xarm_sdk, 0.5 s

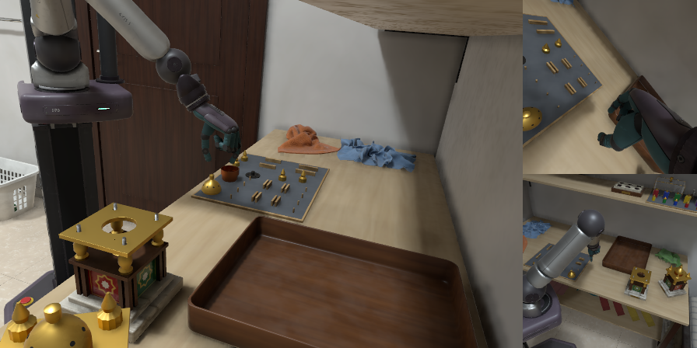R 492 288 166, 2 -2 -100, 56 83 -1, 27, tips 15 17 125, 15 76 125, 7 44 74, -10 40 66, -22 39 59. Camera 1263 -113 472, -77 52 -37, 53 84 8
arm.set_servo_cartesian([491.9, 287.7, 166.4, -179.4, 1.6, 146.2])
arm.set_gripper_position(243)
arm.move_thumb(15.3, 17.1, 124.6)
arm.move_index(15.4, 75.6, 125.3)
arm.move_middle(6.5, 43.5, 73.7)
arm.move_ring(-10.1, 39.9, 65.5)
arm.move_little(-21.7, 38.9, 59.3)

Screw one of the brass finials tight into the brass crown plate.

arm.set_servo_cartesian([390.1, 389.7, 144.4, -179.7, 1.3, 152.8])
arm.set_gripper_position(160)
arm.move_thumb(15.2, 26.9, 123.4)
arm.move_index(16.0, 66.3, 123.9)
arm.move_middle(6.2, 43.6, 73.3)
arm.move_ring(-9.7, 40.0, 64.9)
arm.move_little(-21.4, 38.9, 58.7)
